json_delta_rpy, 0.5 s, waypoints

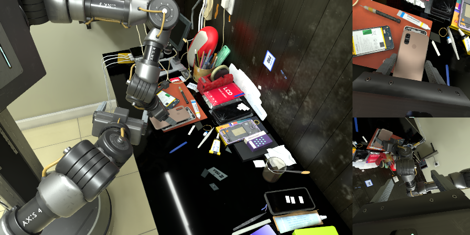R 444 131 332, -40 83 -39, -92 -34 21, 100. L 448 403 42, 35 44 -83, 79 -61 0, 75. Camera 763 -273 879, -25 61 -75, 91 42 4

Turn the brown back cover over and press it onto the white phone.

{"right": {"position": {"x": 0.0, "y": -0.3, "z": 0.0}, "rotation": {"roll": 0.0, "pitch": 0.0, "yaw": 0.1}}, "left": {"position": {"x": -0.6, "y": 0.2, "z": -1.7}, "rotation": {"roll": 0.0, "pitch": 0.1, "yaw": 0.0}, "grip": 0.66}}
